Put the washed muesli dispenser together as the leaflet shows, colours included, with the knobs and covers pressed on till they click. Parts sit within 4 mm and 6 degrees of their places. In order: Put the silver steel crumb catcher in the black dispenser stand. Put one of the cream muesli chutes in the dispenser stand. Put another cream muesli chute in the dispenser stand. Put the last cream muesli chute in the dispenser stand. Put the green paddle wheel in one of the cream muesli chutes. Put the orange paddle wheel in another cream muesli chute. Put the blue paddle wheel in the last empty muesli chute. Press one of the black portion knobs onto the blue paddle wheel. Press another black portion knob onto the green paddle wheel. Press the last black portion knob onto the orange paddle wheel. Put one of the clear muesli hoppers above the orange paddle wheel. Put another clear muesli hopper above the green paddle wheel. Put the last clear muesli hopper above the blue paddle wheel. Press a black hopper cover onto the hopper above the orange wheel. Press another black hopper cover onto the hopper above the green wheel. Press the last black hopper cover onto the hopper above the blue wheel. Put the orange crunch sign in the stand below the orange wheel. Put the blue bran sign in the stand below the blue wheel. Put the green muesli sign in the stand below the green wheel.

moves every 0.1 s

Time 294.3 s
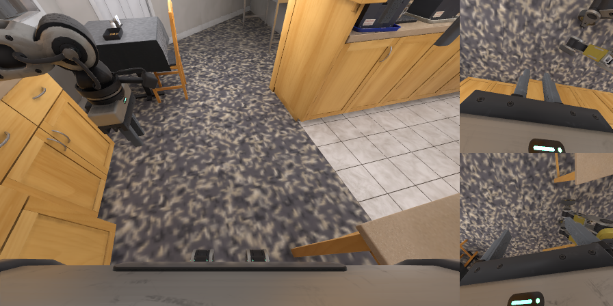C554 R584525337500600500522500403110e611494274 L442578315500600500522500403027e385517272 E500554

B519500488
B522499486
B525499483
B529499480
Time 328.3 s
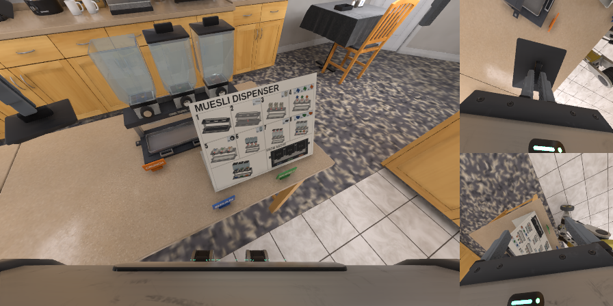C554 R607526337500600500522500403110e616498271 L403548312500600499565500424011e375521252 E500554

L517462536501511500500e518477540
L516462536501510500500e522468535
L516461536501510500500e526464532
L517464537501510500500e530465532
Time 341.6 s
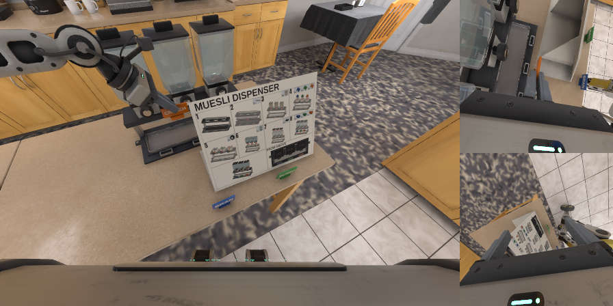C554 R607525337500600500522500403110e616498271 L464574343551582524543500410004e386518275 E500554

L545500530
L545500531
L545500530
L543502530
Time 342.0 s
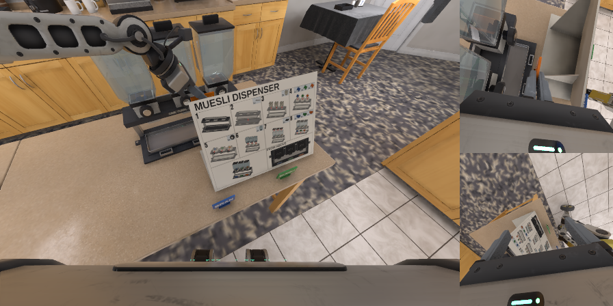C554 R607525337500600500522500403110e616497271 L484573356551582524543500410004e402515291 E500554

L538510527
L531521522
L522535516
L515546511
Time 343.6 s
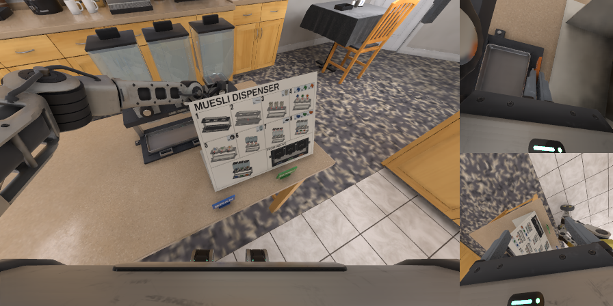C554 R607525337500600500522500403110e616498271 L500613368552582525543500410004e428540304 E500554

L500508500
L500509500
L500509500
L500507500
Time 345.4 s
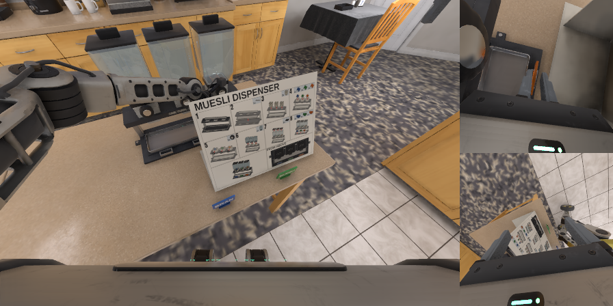C554 R607525337500600500522500403110e616498271 L501607367552582525543500410017e427536304 E500554

L505449496
L506445495e494465499
L506445495e495465497
L506445496e498469497
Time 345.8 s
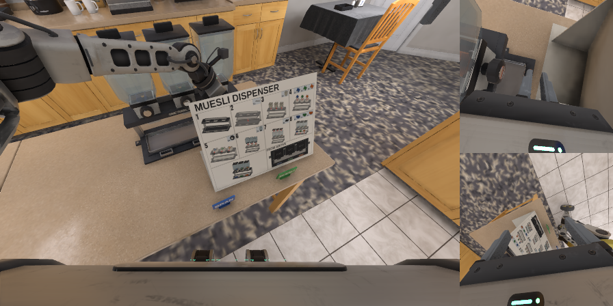C554 R607525337500600500522500403110e616498271 L503584366552582525543501410017e424522304 E500554

L506446496e499472496
L506444496e501473496
L506447494e502473495
L506456488499501503500
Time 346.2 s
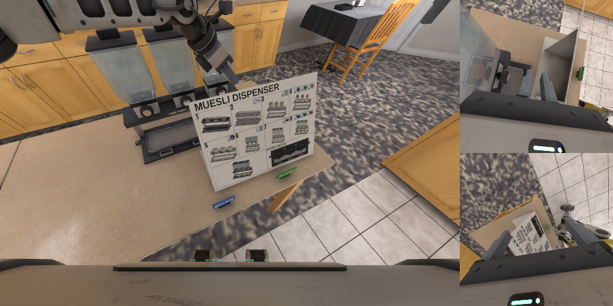C554 R607525337500600500522500403110e616498271 L505561364551582525543500410017e424510302 E500554

L507468481497501505500
L508489469495500509500
L508508458493500514503
L509519451492500517500
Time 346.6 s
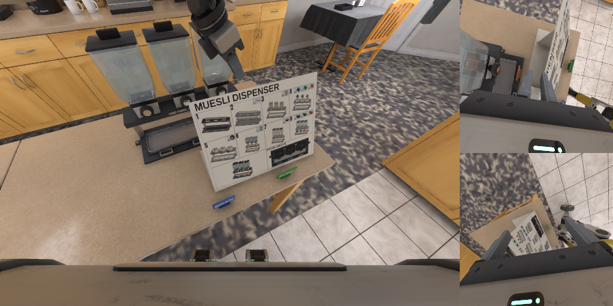C554 R607525337500600500522500403110e616498271 L509555351540590519543500410018e427500300 E500554

L509522449492500517500
L507523450492500517500
L505523453491500517500
L501525460491500517500e530493500
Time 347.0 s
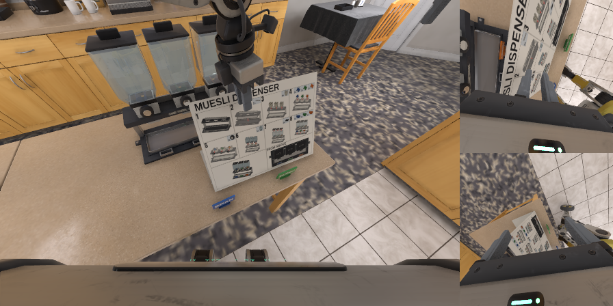C554 R607525337500600500522500403110e616498271 L512564330516598508543500410020e437495299 E500554

L497527466492500518500e530498501
L493528471492500518503e529505503
L491528473491500517500e528509504
L491528475491500517500
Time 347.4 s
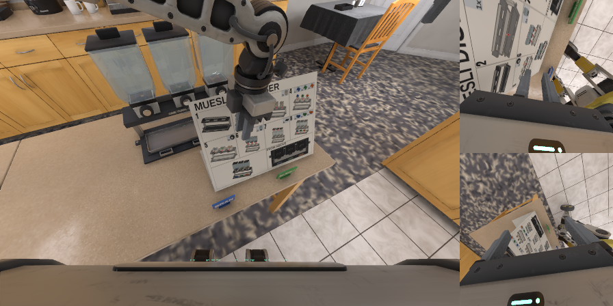C554 R607525337500600500522500403110e616497271 L509576316490599495544500410023e450496300 E500554

L492528475492500517500
L492528474492500517500
L491527475492500517500
L491526475491500518500e525530504
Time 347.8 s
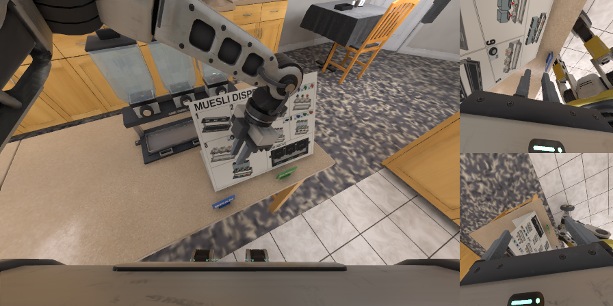C554 R607525337500600500522500403110e616498271 L506588306465592483544500410023e462503302 E500554

L492526475492500518503e521539505
L492526475492500517500e518545504
L492526475492500517500e518543500
L493525478493500515500e519539497
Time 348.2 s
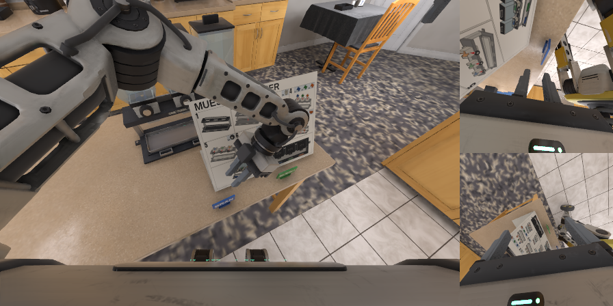C554 R607525337500600500522500403110e616497271 L502599295443577472544500410026e471521303 E500554

L494523481494500513500e515537495
L496518488496500508500e510528496
L498512494498500504500e505515497
L499506498e502506499
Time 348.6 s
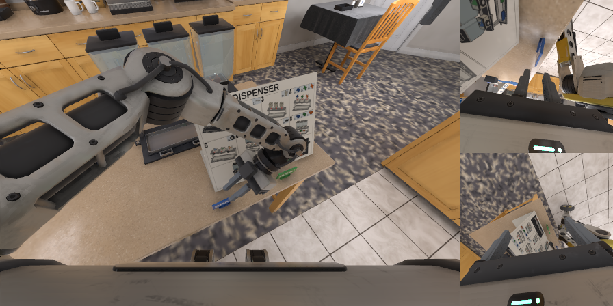C554 R607525337500600500522500403110e616498271 L501607289433567467544500410026e476533302 E500554

Le501502500
hold
hold
L497509499
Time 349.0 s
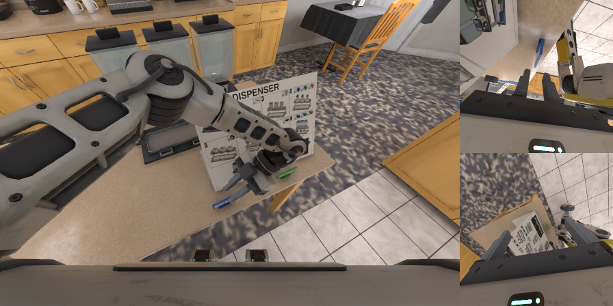C554 R607525337500600500522500403110e616498271 L501608289433567467544500410026e476533302 E500554

L493518498e493516501
L490524497e490523501
L490524496e494520499
L493518496e497511499
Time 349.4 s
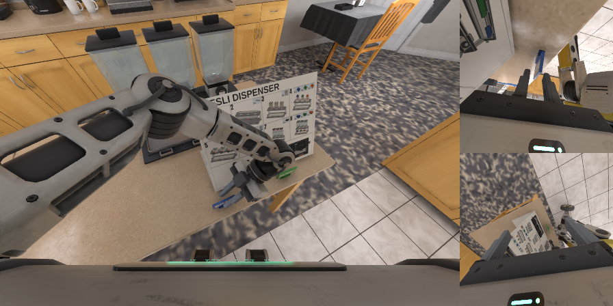C554 R607525337500600500522500403110e616498271 L497618287433567467544500410026e473541301 E500554

L496510498e500506499
L498504500e500503500
L499501500500500500500e500501500
L500500500e501501500
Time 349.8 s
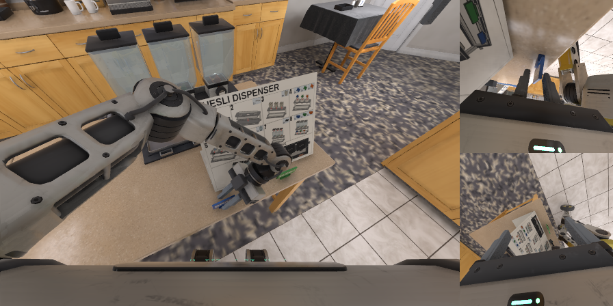C554 R607525337500600500522500403110e616498271 L496619287433567467544500410026e473543301 E500554

L500500500500500500474
L500500500
L500500500
hold
hold
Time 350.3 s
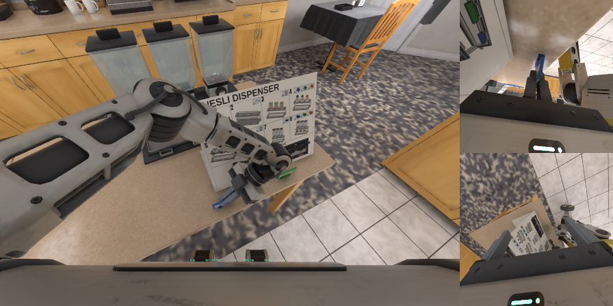C554 R607525337500600500522500403110e616498271 L496619287433567467544500410004e472543301 E500554

hold
L500494500
L499486501
L496473504
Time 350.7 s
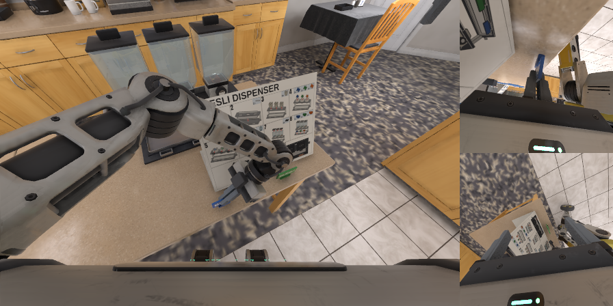C554 R607525337500600500522500403110e616498271 L496615287433567467544500410004e472541302 E500554

L493462507
L490454511
L487450514
L485449516e482459504
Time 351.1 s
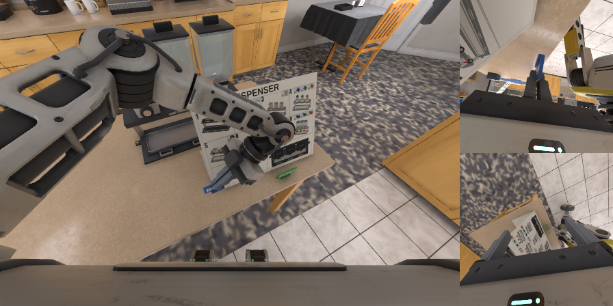C554 R607525337500600500522500403110e616498271 L491595292434567467544500410004e464528305 E500554

L485449516e484454500
L485449516e489448494
L484449516e492446489
L483450516e489452487
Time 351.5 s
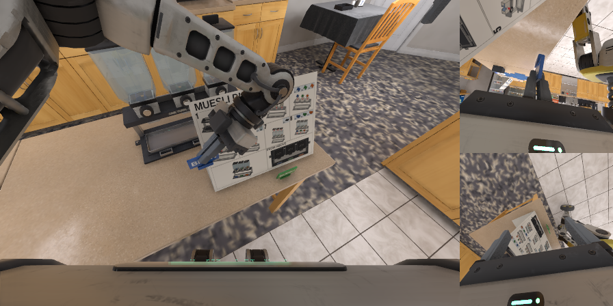C554 R607525337500600500522500403110e616498271 L484573299433567467544500410004e459506303 E500554

L481453516e487458486
L473461517e480468488
L464469518e471477491
L456476518500501500500
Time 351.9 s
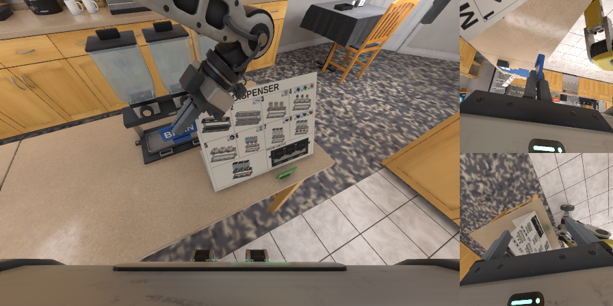C554 R607525337500600500522500403110e616498271 L471557307434567467544500410004e449491298 E500554

L452480519
L451482519e469483486
L451482518e473483484
L453484518500501501500e472490487
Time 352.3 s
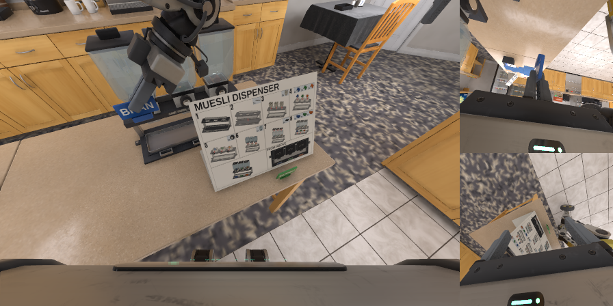C554 R607525337500600500522500403110e616498271 L450549314433567468544500410004e435484293 E500554

L457490519e474498492
L468506518
L480524518
L491540517
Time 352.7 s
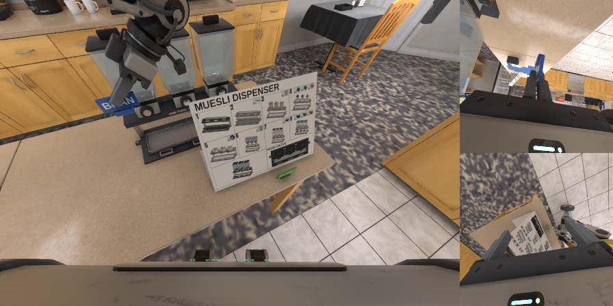C554 R607525337500600500522500403110e616498271 L437554322433567467543500410004e427487293 E500554

L497550517
L500554516
L500554516
L500554516
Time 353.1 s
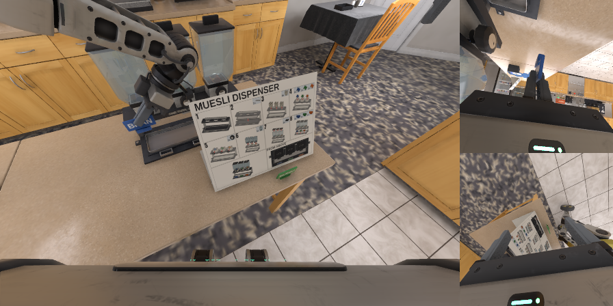C554 R607525337500600500522500403110e616498271 L437577329433566467543500410004e431501301 E500554

L500554516
L500553517e511545512
L501552516e509547508
L500549513e509545505
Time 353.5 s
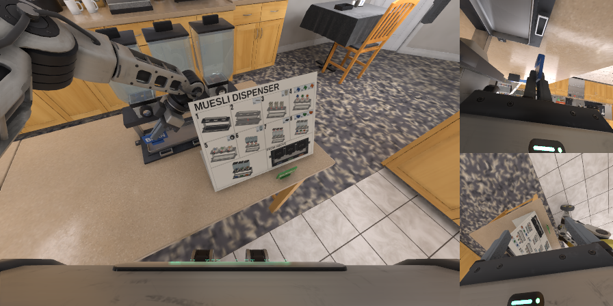C554 R607525337500600500522500403110e616498271 L437600336433566467543500410004e436521306 E500554

L500542509e508541502
L500530505
L501518502
L501507501
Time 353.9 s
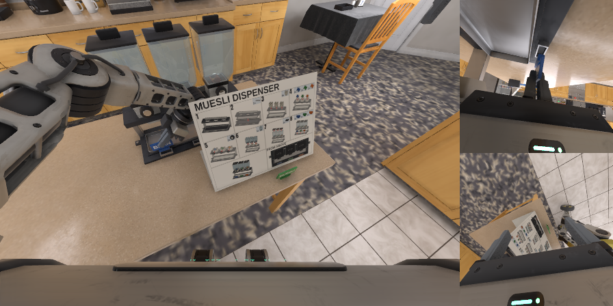C554 R607525337500600500522500403110e616498271 L437611337433567468543500410004e439533307 E500554

L500502500
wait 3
L500501500
L500503500
L500506500
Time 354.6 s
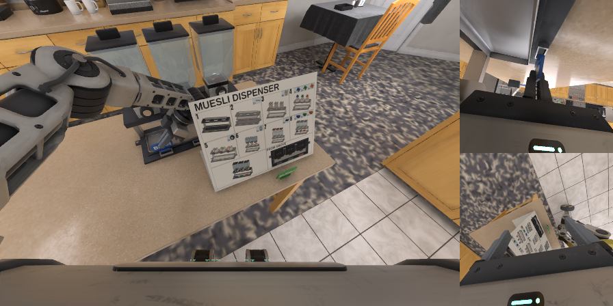C554 R607525337500600500522500403110e616498271 L437612338433567468543500410004e439534307 E500554

L500508500
L500509500
L500509500e500508498
L500507500e497511498
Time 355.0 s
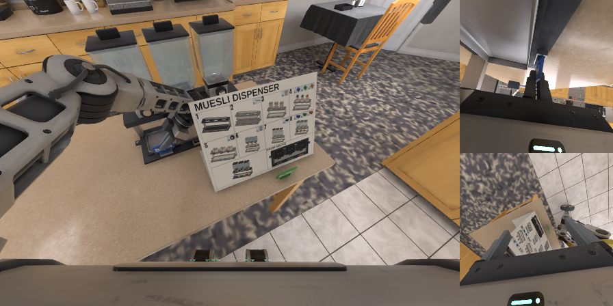C554 R607525337500600500522500403110e616498271 L437616338433567468543500410004e440537306 E500554

L500505500
hold
hold
hold
L500502500500500500513
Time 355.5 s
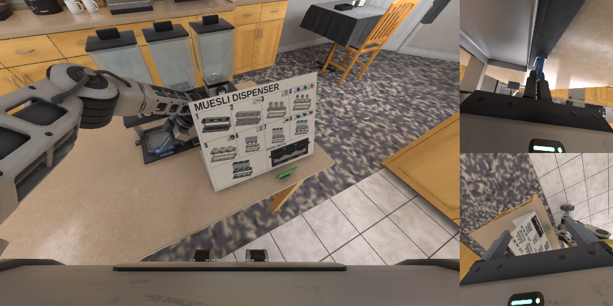C554 R607525337500600500522500403110e616498271 L437617338433567468543500410004e440539306 E500554

hold
L499501500
hold
hold
hold
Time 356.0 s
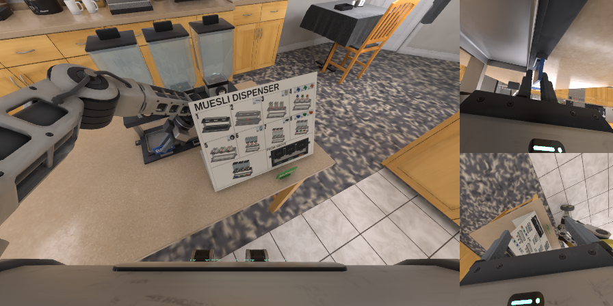C554 R607525337500600500522500403110e616498271 L437617338433567468543500410017e440540306 E500554

L500494500
L501487500
L502475498501500498500
L505465497502500496500
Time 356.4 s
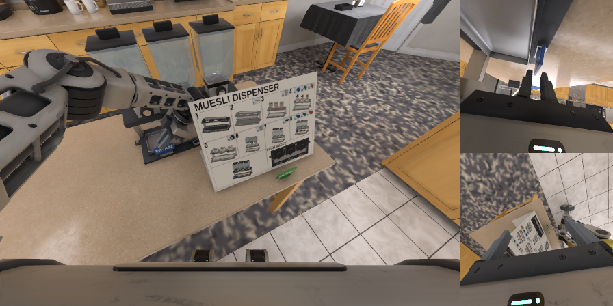C554 R607525337500600500522500403110e616498271 L437609337434568469543500410017e437535306 E500554

L509457494503500492500
L512454491504500489503
L514451489505500488500
L515451488506500487500
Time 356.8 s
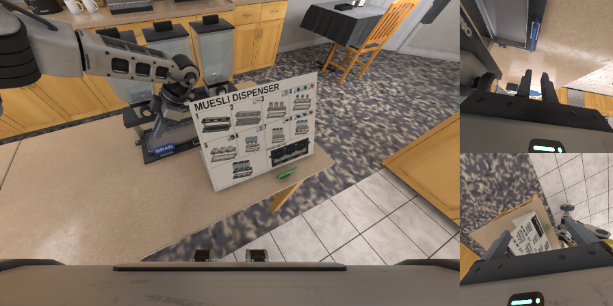C554 R607525337500600500522500403110e616498271 L443589333445580475542500409020e425518304 E500554

L518453487506499486500
L522459485505499486500
L530472480505500487500
L537486475505500487500
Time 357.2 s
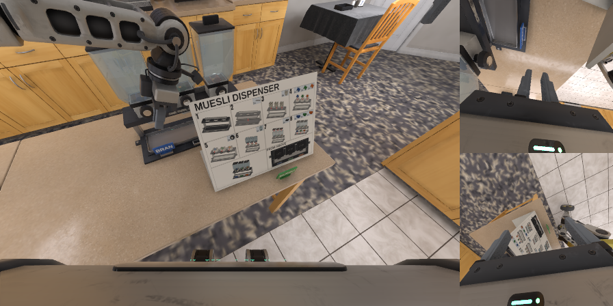C554 R607525337500600500522500403110e616498271 L454574326463591483542500409020e416507298 E500554

L543495471505500486500e497492496
L546499469505500486503
L548501468505500486500
L549502469505500486500
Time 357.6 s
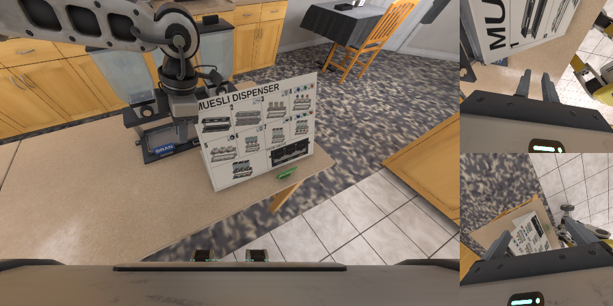C554 R607525337500600500522500403110e616498271 L473574313482598491541499409023e415505297 E500554

L550502471506500486500
L551501475506500486500
L554501482505500486500
L556501490505500486503e528501510
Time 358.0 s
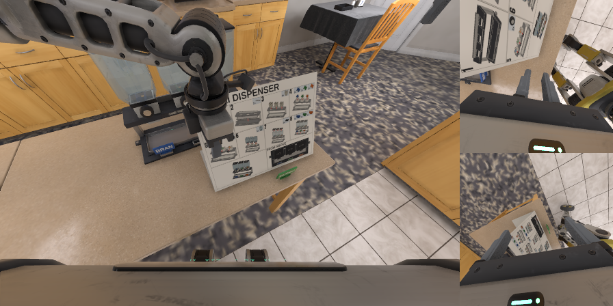C554 R607525337500600500522500403110e616498271 L496574304502600500541499409023e422505300 E500554

L556505496506500486500e530501509
L555511501506500486500
L551521506506500486500
L548528510506500486500
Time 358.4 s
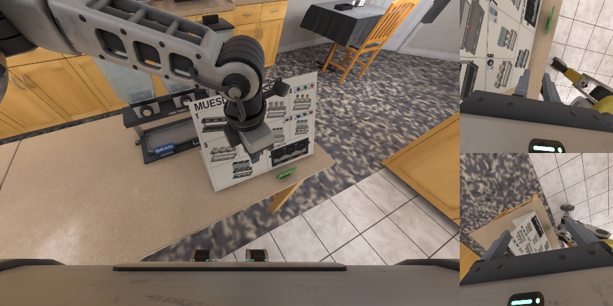C554 R607525337500600500522500403110e616498271 L518580305521597509541499409026e435508304 E500554

L546533511506500486500
L545535512507500485500
L544536512507500485500
L543536512506501486500
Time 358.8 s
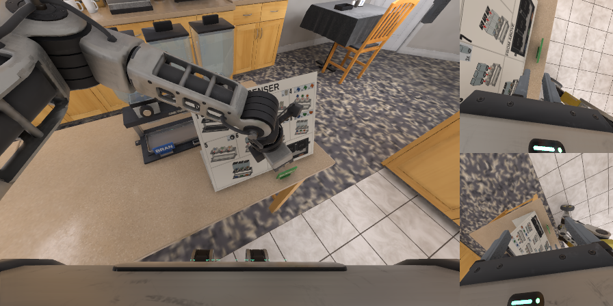C554 R607525337500600500522500403110e616498271 L537595309541590517540499409026e446521307 E500554

L539535511506501488500
L533532510506500489500
L522524507504500492500e514525497
L511517504502500496500
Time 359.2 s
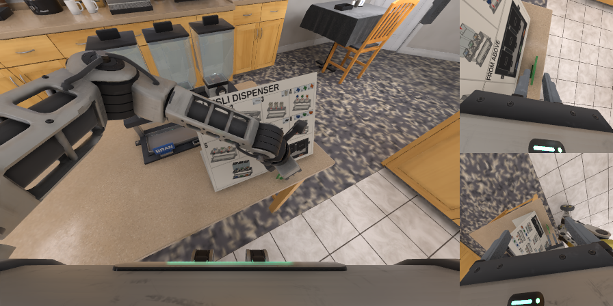C554 R607526337500600500522500403110e616498271 L549607312552583522540500408026e453535307 E500554

L504508502
L501504501
hold
hold
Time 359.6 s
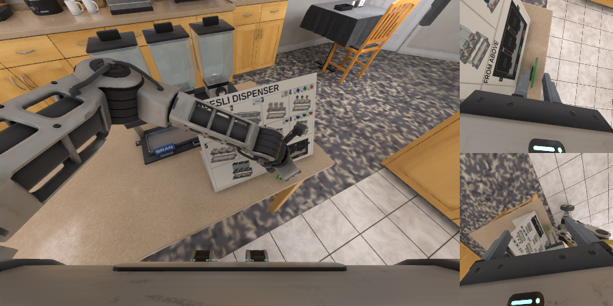C554 R607526337500600500522500403110e616498270 L550609313553582522540500408026e454537306 E500554

L502509502
L504518504
L506524504
L507524503
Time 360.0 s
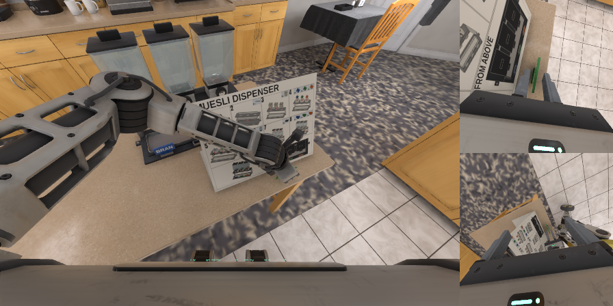C554 R607526337500600500522500403110e616498270 L552616314553582522540500408026e456542305 E500554

L505518502
L502510501
L501504500
hold
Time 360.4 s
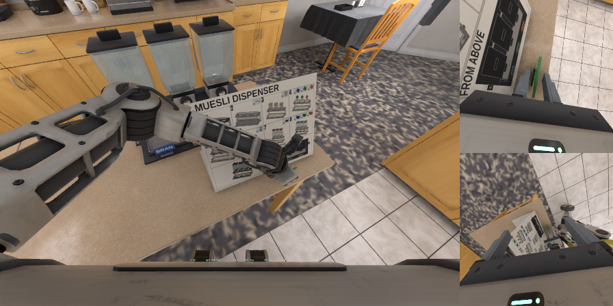C554 R607526337500600500522500403110e616498270 L553620315553582522540500408026e458546304 E500554

hold
L500500501500500500474
hold
hold
L500500500
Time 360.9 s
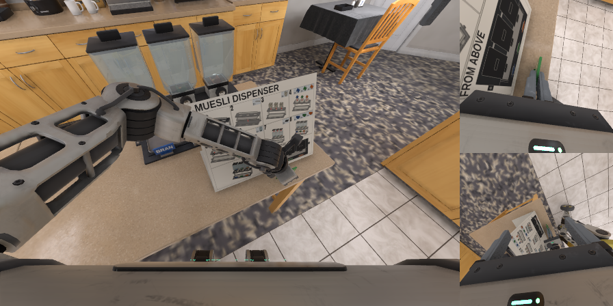C554 R607526337500600500522500403110e616498270 L553621315553582522540500408004e458546304 E500554

hold
hold
L500494500e500494502
L499486500e498487504
L496474503e494481505
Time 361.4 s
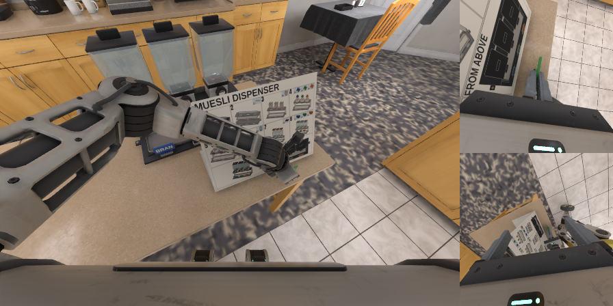C554 R607525337500600500522500403110e616498271 L553617315553582523540500408004e458542305 E500554

L491463506e488474506
L486455510e483468506
L483451512500500500500e478464505
L482449514e477464502
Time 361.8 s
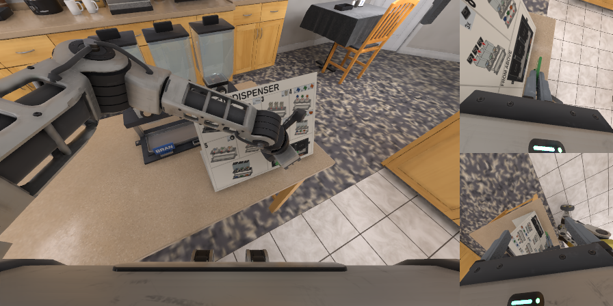C554 R607525337500600500522500403110e616498271 L548599319553582523540500408004e451529307 E500554

L481450514e476465499
L481449514
L481450513
L481451513
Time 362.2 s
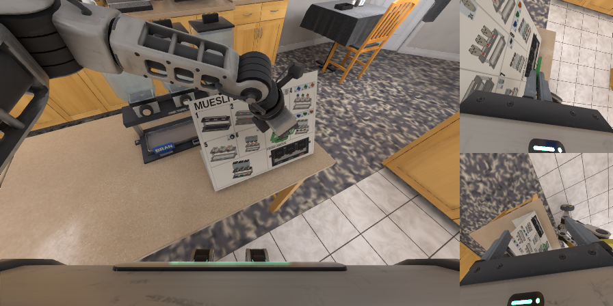C554 R607524337500600500522500403110e616497271 L539576324553582523540500408004e440515306 E500554

L478454513
L471461513
L463469512
L455477511500499500500e459493487
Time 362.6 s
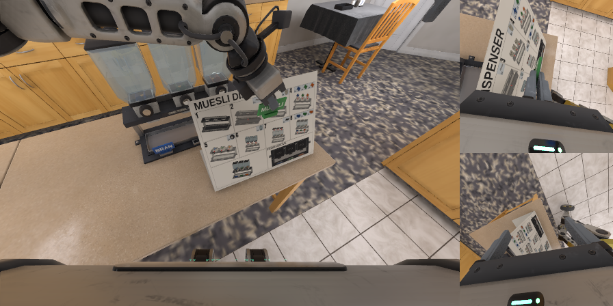C554 R607524337500600500522500403110e616497271 L527559330553582523540500408004e427508302 E500554

L449483510e456495483
L447485509500499500500
L447486509
L448485510500499501500
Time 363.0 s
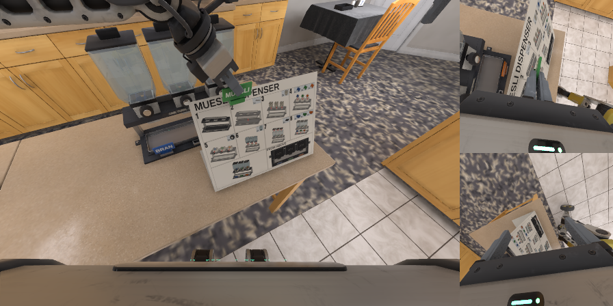C554 R607525337500600500522500403110e616498271 L504552333553582524541500409004e408509294 E500554

L448486510
L450488510500499500500
L454495511500499500500
L465511512
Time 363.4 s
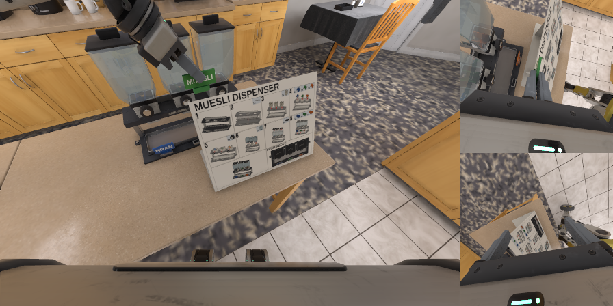C554 R607525337500600500522500403110e616498271 L483547338552582524542500409004e395512284 E500554

L476528512e489512492
L485542513
L491550514
L493554514
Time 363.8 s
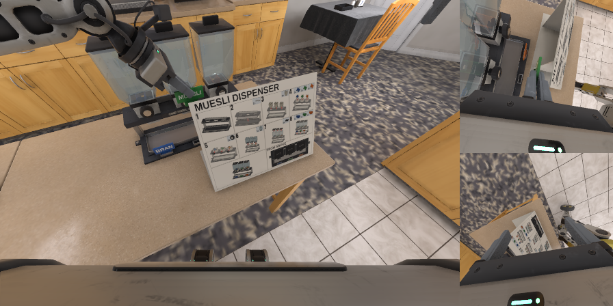C554 R607525337500600500522500403110e616498271 L475564343552582524542500409004e392519283 E500554

L493554513
L493553513
L494553513e506521506
L494553513500499500500e508520507
